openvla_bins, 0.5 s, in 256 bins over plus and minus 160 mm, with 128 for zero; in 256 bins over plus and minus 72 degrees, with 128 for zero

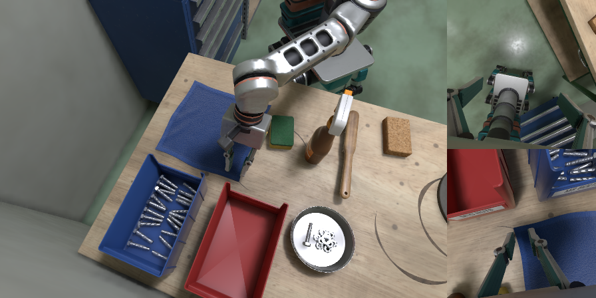R 35 47 703, -10 66 74, -92 -34 18, 30. L 637 -446 667, 3 39 92, -91 38 -13, 144. Camera 709, -3 -39 -92

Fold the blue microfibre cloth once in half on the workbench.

128 132 139 128 128 128 36 128 128 128 128 128 128 255
